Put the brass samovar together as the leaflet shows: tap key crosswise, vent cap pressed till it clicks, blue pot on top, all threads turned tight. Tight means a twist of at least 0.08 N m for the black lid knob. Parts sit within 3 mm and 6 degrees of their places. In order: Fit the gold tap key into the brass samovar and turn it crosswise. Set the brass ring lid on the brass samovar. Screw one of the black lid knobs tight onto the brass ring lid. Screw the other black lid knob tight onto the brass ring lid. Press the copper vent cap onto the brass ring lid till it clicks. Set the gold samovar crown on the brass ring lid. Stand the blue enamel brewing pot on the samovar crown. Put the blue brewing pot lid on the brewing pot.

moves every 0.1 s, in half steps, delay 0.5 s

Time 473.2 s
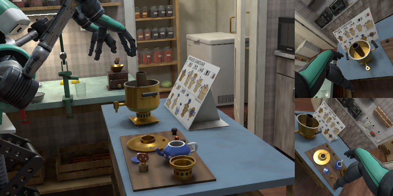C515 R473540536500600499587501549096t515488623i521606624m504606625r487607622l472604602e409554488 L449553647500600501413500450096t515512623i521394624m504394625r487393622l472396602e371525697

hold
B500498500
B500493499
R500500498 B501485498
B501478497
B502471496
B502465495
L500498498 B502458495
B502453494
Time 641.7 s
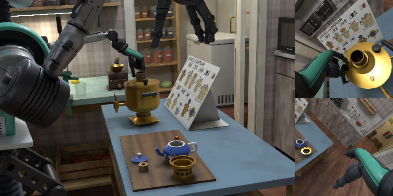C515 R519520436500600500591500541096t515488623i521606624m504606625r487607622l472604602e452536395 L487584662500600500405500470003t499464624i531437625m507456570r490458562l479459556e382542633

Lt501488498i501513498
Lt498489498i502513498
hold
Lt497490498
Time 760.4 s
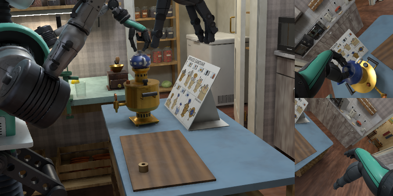C515 R519520436500600500591500541096t515488623i521606624m504606625r487607622l472604602e453536395 L492548647500600500400500501024t515472625i523434625m507434625r490459565l478461559e391532632

L410488460499500502500
L422490464
L437492469
L453494478
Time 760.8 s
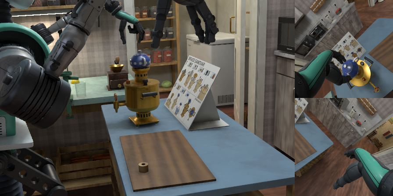C515 R519520436500600500591500541096t515488623i521606624m504606625r487607622l472604602e453536395 L476540640501600500400501501058t515490625i523417626m507417625r490460566l479461559e380531634

L469498486
L485498494
hold
hold
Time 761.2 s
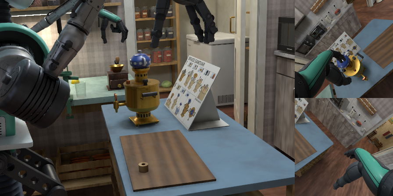C515 R519520436500600500591500541096t515488623i521606624m504606625r487607622l472604602e453536395 L462538633501600500400501500060t515491625i523416625m507416625r490460566l479461559e364530634

hold
L500500500
hold
hold
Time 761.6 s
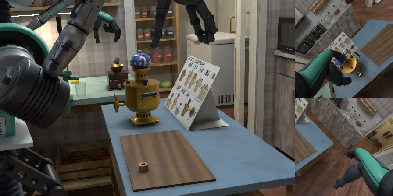C515 R519520436500600500591500541096t515488623i521606624m504606625r487607622l472604602e453536395 L458538631500600500400500501060t515491625i523416625m507416625r490460566l479461559e360530633

hold
hold
hold
hold
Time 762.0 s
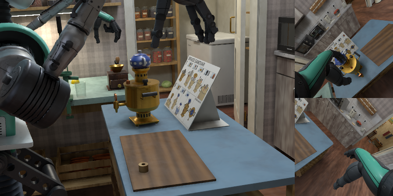C515 R519520436500600500591500541096t515488623i521606624m504606625r487607622l472604602e453536395 L458538631500600499400500501060t515491625i523416625m507416625r490460566l479461559e360530633

hold
hold
hold
hold
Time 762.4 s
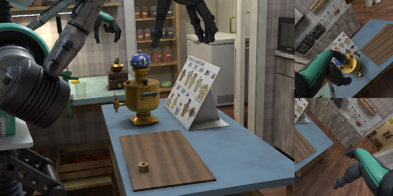C515 R519520436500600500591500541096t515488623i521606624m504606625r487607622l472604602e453536395 L458538631500600499400500501060t515491625i523416625m507416625r490460566l479461559e360530633

done
